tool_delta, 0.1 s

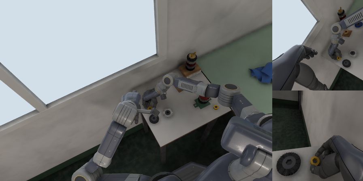R -57 1232 555, -5 93 -37, -99 0 14, 14, tips 15 24 125, 15 63 126, 6 44 74, -10 40 66, -21 39 60. L -94 908 406, 0 100 0, -7 0 -100, 96, tips 15 12 123, 21 -106 124, 4 -106 125, -13 -107 122, -28 -104 102. Base. Camera 1247, -10 87 48, 99 11 0

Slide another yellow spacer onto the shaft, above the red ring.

R501499495500500500486t501513497i502488497m500500497r500500497l500500497 L500500500 B500500500
